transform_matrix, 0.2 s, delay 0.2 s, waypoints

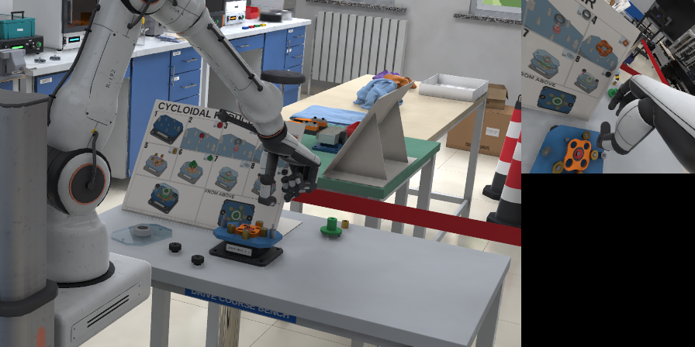R 619 -193 955, -1 1 -100, 95 -30 -1, 20, tips 24 38 155, 24 96 157, 9 62 105, -14 57 94, -30 55 85. Base. Camera -1169 -852 1565, 89 36 -27, 39 -92 7
matrix: 0.302 0.953 -0.010 0.619 0.953 -0.302 0.011 -0.193 0.007 -0.013 -1.000 0.955; gripper: 0.020; thumb: 0.024 0.038 0.155; index: 0.024 0.096 0.157; middle: 0.009 0.062 0.105; ring: -0.014 0.057 0.094; little: -0.030 0.055 0.085
base: 0.000 0.000 0.000

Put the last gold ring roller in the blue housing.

matrix: 0.117 0.993 -0.001 0.703 0.993 -0.117 0.010 -0.249 0.010 -0.002 -1.000 0.945; gripper: 0.019; little: -0.030 0.056 0.084
base: 0.000 -0.001 0.000
